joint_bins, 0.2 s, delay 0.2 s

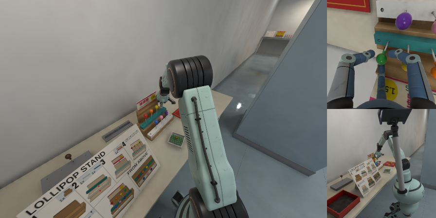R joints 36 26 91 12 29 -109, 510 -367 156, 38 -25 -89, 42 90 -7, 36, tips 0 -26 146, 22 13 146, -23 13 146. Torso joints 232. Base. Camera 32 146 670, 52 -58 -63, -75 -67 0

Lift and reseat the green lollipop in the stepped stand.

128 128 128 128 128 128 48 128 128 128 127 127 128 128 128 128 128 128 128 128
